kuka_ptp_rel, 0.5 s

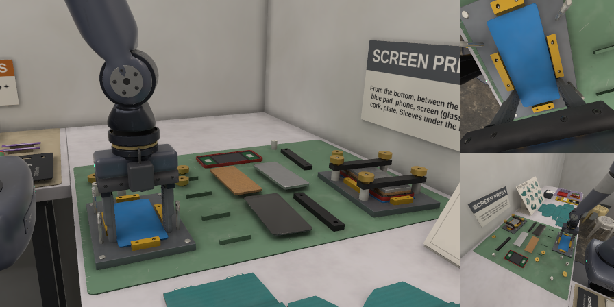R joints 17 35 124 0 21 -106, 323 -79 24, 0 0 -100, 100 -1 0, 71. Torso joints 523. Base. Camera 236 -635 320, 37 88 -31, 92 -38 1

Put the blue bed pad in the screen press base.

PTP_REL {A1 0.09, A2 -1.67, A3 0.23, A4 -0.08, A5 1.26, A6 0.06}
GRIP(86.2)
